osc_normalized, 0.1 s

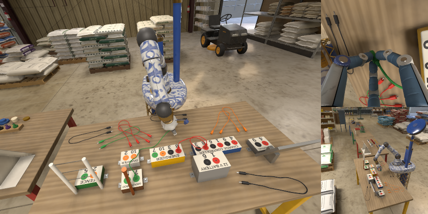R 400 14 94, -37 23 -90, 58 -70 -41, 9, tips 0 -12 144, 12 4 145, -12 4 145. Base. Camera 997 -111 714, -80 9 -60, 15 99 -6

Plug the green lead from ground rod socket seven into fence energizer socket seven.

[0.103, -0.099, 0.056, -0.193, -0.140, -0.056, 1.00, 0.000, 0.000, 0.000, -0.007, -0.001, -0.004, 0.000, 0.000, 0.000, 0.000, 0.000, 0.000]
